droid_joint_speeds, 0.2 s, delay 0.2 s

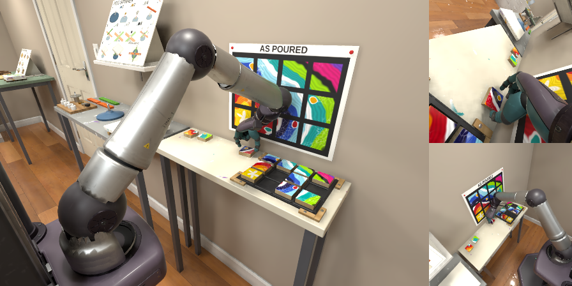R joints 6 44 -1 72 42 71 -128, 626 48 31, 21 3 -98, -17 99 0, 37, tips 15 11 124, 15 82 125, 7 44 74, -9 40 66, -21 39 60. Torso joints 565. Base. Camera -20 -402 437, 64 62 -45, 69 -73 -2

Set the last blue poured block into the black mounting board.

[0.01, 0.00, 0.00, 0.02, 0.00, -0.01, -0.01, 0.62, 0.000, 0.000, 0.000, 0.000, 0.000, 0.000, 0.000, 0.000, 0.000, 0.000, 0.000, 0.000, 0.000, 0.000, 0.000, 0.000, 0.000, 0.000, 0.00]
